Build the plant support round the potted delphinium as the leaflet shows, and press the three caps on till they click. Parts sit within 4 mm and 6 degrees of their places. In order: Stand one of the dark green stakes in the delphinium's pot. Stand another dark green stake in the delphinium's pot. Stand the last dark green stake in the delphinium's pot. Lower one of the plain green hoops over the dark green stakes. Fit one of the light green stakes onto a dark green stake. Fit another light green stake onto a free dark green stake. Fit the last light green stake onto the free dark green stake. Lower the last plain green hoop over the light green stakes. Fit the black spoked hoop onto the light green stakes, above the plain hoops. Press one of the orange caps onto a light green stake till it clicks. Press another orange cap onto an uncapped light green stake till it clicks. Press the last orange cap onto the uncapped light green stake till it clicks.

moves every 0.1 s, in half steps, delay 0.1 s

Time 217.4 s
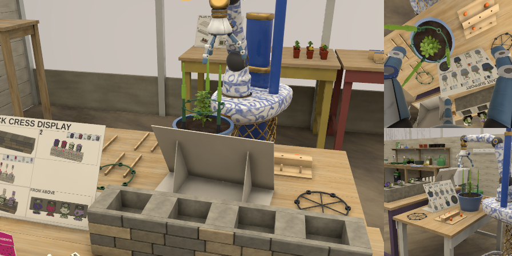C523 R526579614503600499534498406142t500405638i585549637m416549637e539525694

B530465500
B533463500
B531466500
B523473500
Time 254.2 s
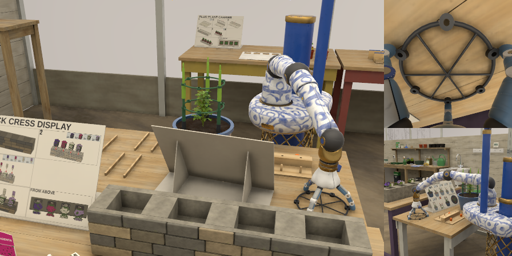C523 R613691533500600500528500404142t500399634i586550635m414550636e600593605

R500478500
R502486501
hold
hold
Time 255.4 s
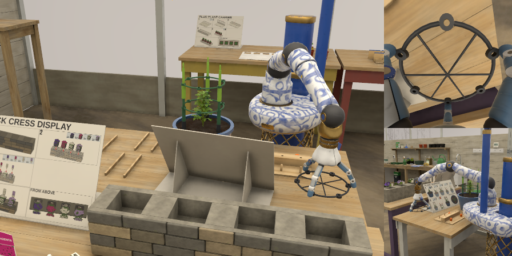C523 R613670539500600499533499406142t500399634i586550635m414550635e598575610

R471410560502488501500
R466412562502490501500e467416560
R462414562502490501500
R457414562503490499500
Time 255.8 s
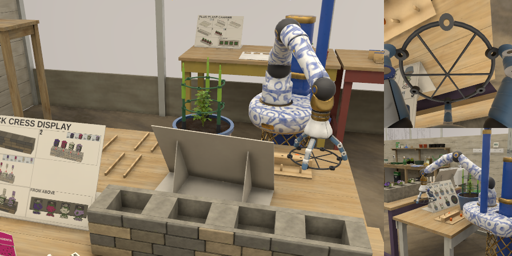C523 R605649553500600498542498409142t500399634i586550635m414550635e590550626

R458416561503490499500
R454416559503492499500i493494505m507494505
R452418558504492502500
R450418559504490502500
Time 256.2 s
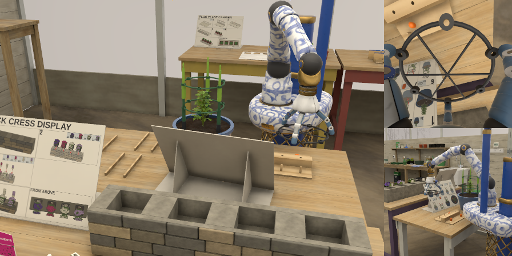C523 R596632565500600498548499412142t500399634i587549635m414549635e586537641

R449418557502490501500
R447418556503492499500
R445420555503492499500
R443420555503492499500
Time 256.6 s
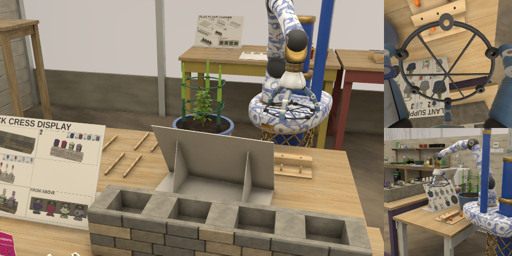C523 R585615577500600498553498415142t500399633i587549635m414549635e587528657

R441420554502490501500
R440420551502490501500
R438422550502490501500
R435422547502492501500
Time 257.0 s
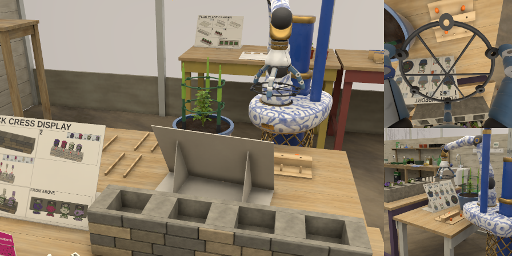C523 R575600587500600498558498419142t500399633i587549635m414549635e589525666

R434422546503492499500
R430424545503490499500
R427430541502488501500t500508505i494494504
R428440538502488501500
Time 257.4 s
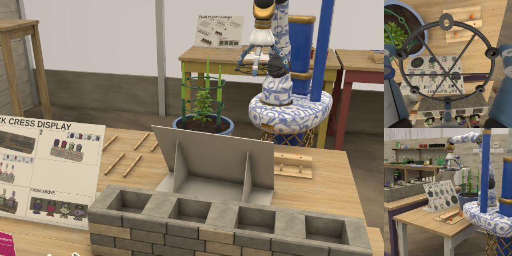C523 R561584597501600499564498423142t500399633i587549635m414549635e591523673

R432452528502488501500
R443476518502490501500
R455500510500492500500
R471518503
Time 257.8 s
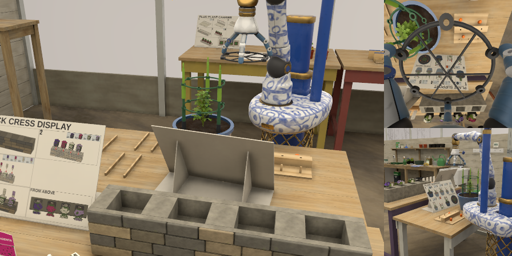C523 R548576602501600499570499429142t500399634i587549635m414549635e588523674

R485526500
R496518500
R500506500
hold
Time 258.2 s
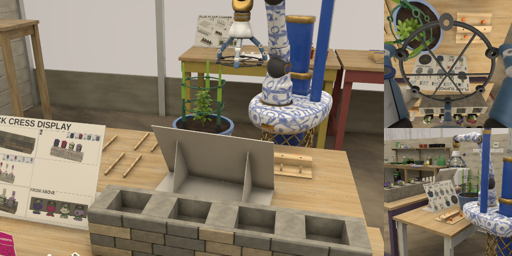C523 R545580602501600499571499429142t500399634i587549635m414549635e586523673

R500500500
hold
B500494500
B499484500
R497500503500498500500 B498472500
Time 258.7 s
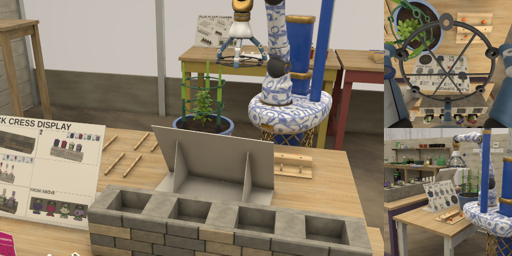C523 R543580604501600499571499429142t500399634i587549635m414549635e584523675

B497463500
R499498502500500500500 B496456500
B496452499
B496450499
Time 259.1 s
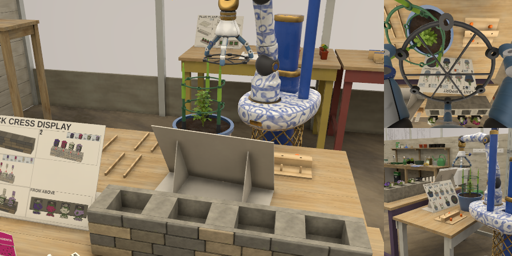C523 R529580616501600499571499430142t500399634i587549635m414549635e571523686

B496451500
Ri493495505m506494505 B497456500
B497465500
B498475500
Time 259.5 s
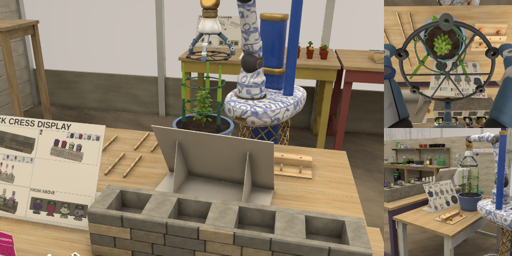C523 R514580627501600499571499430142t500399634i587549635m414549635e557523698

B499486500
R501500498
hold
hold
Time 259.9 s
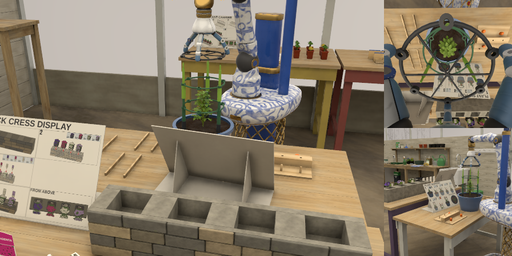C523 R512580629501600499571499430142t500399634i587549635m414549635e554523700

hold
hold
hold
R501514498
R502528496
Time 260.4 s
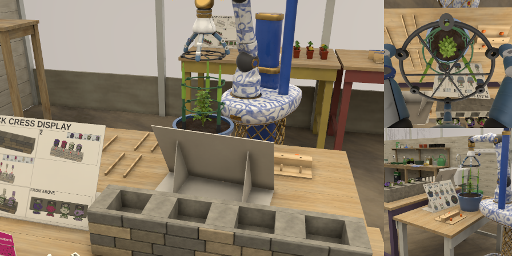C523 R512581629501600499571499430142t500399634i587549635m414549635e554523700

R501526498
R500516500
R500512500500502500500
R500514500
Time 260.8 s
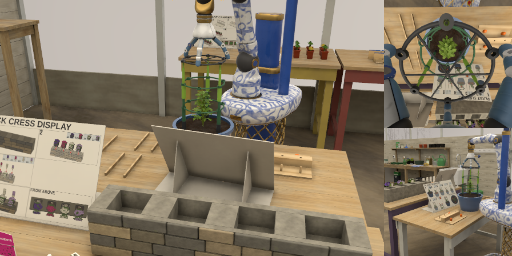C523 R512585629501600499571499430142t500399634i587549635m414549635e554523700

R500516500t500509505m506495504
R500518500
R500518500
R500514500
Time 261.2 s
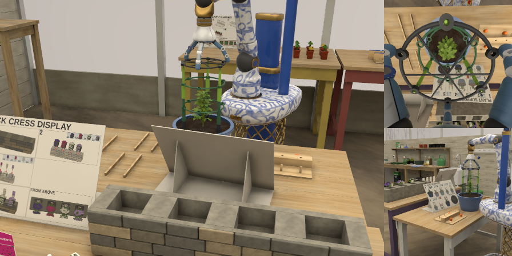C523 R512589629501600499570499429142t500399634i587549635m414549635e554523700

hold
R500502500
hold
hold
Rt500507504i495496504m505496503
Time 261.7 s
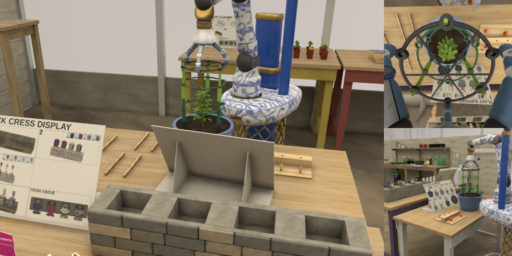C523 R512591629501600499571499429142t500399634i587550635m414549635e553523700

R500498500t500502501i498499501m501499501
R500496500t500499500i501500500m499500500
R500496500t500498498i501501499m499501499
R499492502t500498498i502501499m498501499
R499486502t500498497i503501498m497501498
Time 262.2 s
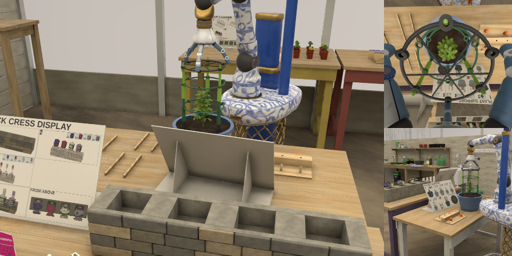C523 R512590629501600499571499429142t500397632i588551634m412550634e554523700

R500474500t500494495i507504495m493504495
R500468500i507504495m493504495
R502478501m495504496
hold
